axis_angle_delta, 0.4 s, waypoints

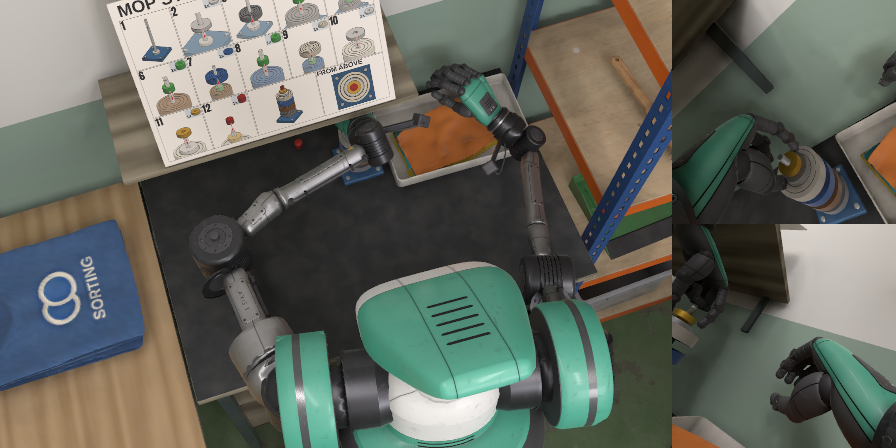R 710 -119 134, 62 71 -34, 27 21 94, 20, tips 15 29 124, 21 64 125, 4 65 125, -12 64 122, -28 67 109. L 629 57 169, 22 4 -98, -95 -24 -22, 12, tips -4 -27 124, 34 -64 126, 7 -44 69, -10 -41 63, -22 -41 56. Base. Camera -278 143 1709, 41 -1 -91, -12 -99 -4

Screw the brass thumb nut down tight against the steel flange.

right position: 0.0 0.0 0.0; thumb: 0.0 0.0 0.0; index: 0.0 0.0 0.0; middle: 0.0 0.0 0.0; ring: 0.0 0.0 0.0; little: 0.0 0.0 0.0
left position: 0.0 0.0 0.0; rotation: -0.04 -0.54 -0.84 0.1; gripper: 2.4; thumb: 2.1 0.8 -0.1; index: -1.9 -0.6 -0.1; middle: 0.0 0.0 -0.1; ring: 0.0 0.0 0.0; little: 0.1 0.0 -0.1
base: 0.0 0.0 0.0
